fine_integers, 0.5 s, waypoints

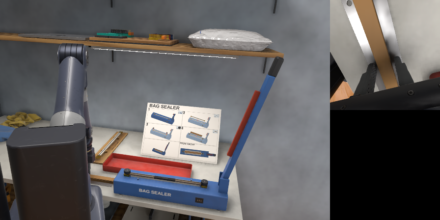R 393 -49 18, -1 0 -100, 89 -46 -1, 36. Base. Camera -655 -75 685, 90 -30 -32, -30 -95 5
39259,-4922,1823,-26835,-16240,65,3597,0,0,0

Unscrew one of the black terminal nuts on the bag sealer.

39240,-4918,2571,-26833,-16243,91,4446,11,2,-1
